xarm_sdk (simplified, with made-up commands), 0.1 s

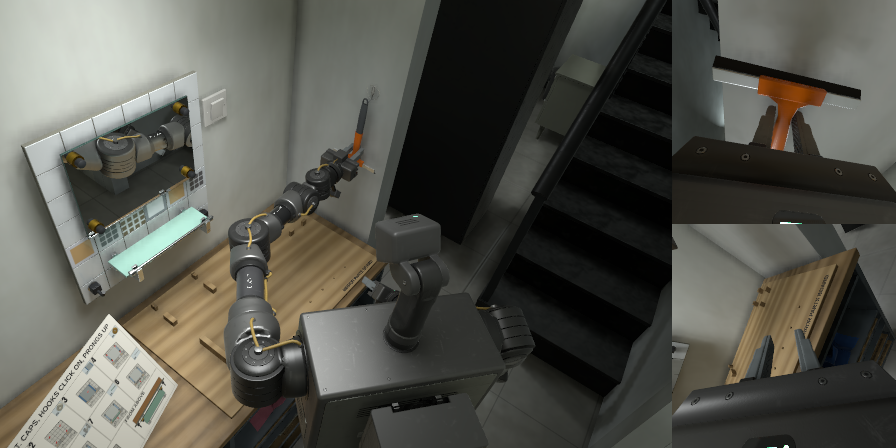R 477 -134 134, 88 24 -42, -8 -79 -61, 30. L 807 -135 395, 69 -73 4, 73 69 1, 24. Base. Camera -393 324 1315, 67 -24 -70, -23 -97 12
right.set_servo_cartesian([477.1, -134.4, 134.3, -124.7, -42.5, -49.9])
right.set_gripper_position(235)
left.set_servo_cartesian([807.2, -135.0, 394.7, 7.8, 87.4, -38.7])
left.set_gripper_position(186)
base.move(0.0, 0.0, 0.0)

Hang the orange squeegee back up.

left.set_servo_cartesian([814.1, -143.4, 393.5, 5.4, 86.4, -40.9])
left.set_gripper_position(92)
base.move(-0.1, 0.0, 0.0)
